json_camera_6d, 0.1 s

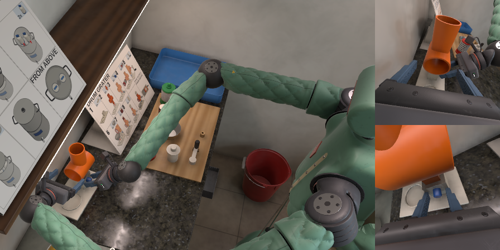R -387 221 1520, -82 24 52, 31 -57 76, 40. L -437 193 1396, 26 -36 90, 94 32 -14, 98. Camera 1389, 10 -65 -76
{"right": {"position": [-0.387, 0.221, 1.520], "rotation": [-0.480, -0.785, -0.391, 0.314, -0.570, 0.759], "gripper": 0.040}, "left": {"position": [-0.437, 0.193, 1.396], "rotation": [0.236, -0.877, -0.419, 0.937, 0.320, -0.141], "gripper": 0.098}}

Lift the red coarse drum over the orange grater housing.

{"right": {"position": [-0.382, 0.220, 1.517], "rotation": [-0.479, -0.785, -0.392, 0.314, -0.570, 0.759], "gripper": 0.040}, "left": {"position": [-0.437, 0.193, 1.396], "rotation": [0.236, -0.877, -0.418, 0.937, 0.320, -0.141], "gripper": 0.098}}
